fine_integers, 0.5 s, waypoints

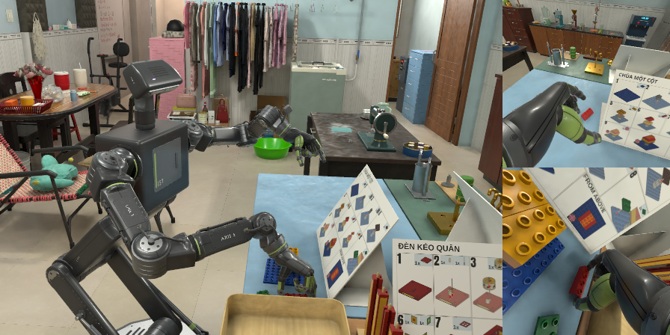R 601 -164 17, 11 -28 -95, 94 35 0, 41, tips 15 7 124, 15 83 125, 7 44 74, -10 40 66, -22 39 59. L 499 311 249, 50 -41 -76, -64 -77 -1, 53, tips 15 0 125, 15 -94 125, 6 -43 74, -10 -40 66, -21 -39 59. Base. Camera 850 -1145 739, -35 88 -33, 92 38 3
60142,-16399,1716,16451,23595,-2538,4143,1460,695,12407,1496,8289,12487,652,4388,7442,-1003,3991,6642,-2172,3875,5943,49880,31091,24901,25862,-9440,9481,5325,1508,-25,12485,1512,-9380,12535,608,-4321,7441,-995,-4036,6598,-2120,-3943,5926,0,0,0

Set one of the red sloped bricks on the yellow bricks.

60128,-16391,2612,16442,23592,-2534,2442,1667,3093,12207,1702,5946,12191,654,4394,7030,-1002,3991,6238,-2060,3996,5594,49878,31094,24888,25863,-9439,9479,5308,1576,-70,12517,1509,-9436,12536,610,-4322,7451,-1001,-3983,6637,-2092,-3945,5927,15,-4,-1
